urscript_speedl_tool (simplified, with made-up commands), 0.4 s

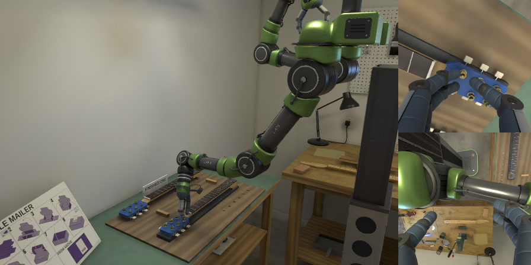R 504 -75 1456, 12 98 -13, -83 17 54, 90, tips 0 -54 146, 12 53 147, -12 53 147. L -64 720 1243, 0 100 0, -21 0 -98, 14, tips 0 16 145, 12 -15 147, -12 -15 147. Base. Camera 1672, 0 27 96, 100 -1 0

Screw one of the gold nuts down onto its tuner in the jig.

right: speedl(in_tool([-0.002, 0.002, 0.000, 0.00, 0.00, 0.00]), a=5)
right: rq_move(73)
right: set_thumb([0.000, 0.000, 0.000])
right: set_index([0.000, 0.000, 0.000])
right: set_middle([0.000, 0.000, 0.000])
left: speedl(in_tool([0.000, -0.001, 0.000, 0.00, 0.00, 0.00]), a=5)
left: rq_move(228)
left: set_thumb([0.000, 0.000, 0.000])
left: set_index([0.000, 0.000, 0.000])
left: set_middle([0.000, 0.000, 0.000])
set_base([0.000, 0.000, 0.000])
